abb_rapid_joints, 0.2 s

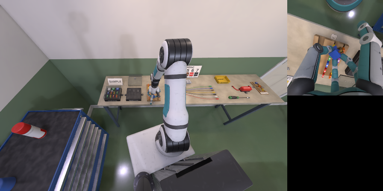R joints 14 34 117 0 30 -51, 508 -111 939, 0 0 -100, 80 60 0, 28, tips 0 -21 147, 89 -29 145, 13 18 146, -14 18 147, -89 -29 145. Torso joints 787. Base. Camera 11 162 1723, 55 -19 -81, -33 -94 0
MoveAbsJ [14.1,34.0,116.7,0.1,29.5,-51.2], vmax, fine, tool0;
g_MoveTo 27.9;
Set_thumb [0.0,-21.5,146.9];
Set_index [88.9,-29.2,145.0];
Set_middle [13.0,18.0,146.2];
Set_ring [-13.6,17.5,146.5];
Set_little [-88.9,-29.2,145.0];
Set_torso [786.8];
Set_base [0.0,0.0,0.0];

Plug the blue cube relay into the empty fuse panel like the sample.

MoveAbsJ [16.8,33.8,117.0,-0.1,29.5,-67.8], vmax, fine, tool0;
g_MoveTo 12.7;
Set_thumb [0.0,-11.7,142.3];
Set_index [89.8,-29.4,145.0];
Set_middle [11.5,10.9,143.1];
Set_ring [-11.9,11.0,143.6];
Set_little [-89.8,-29.4,145.0];
Set_base [-0.2,0.0,0.0];
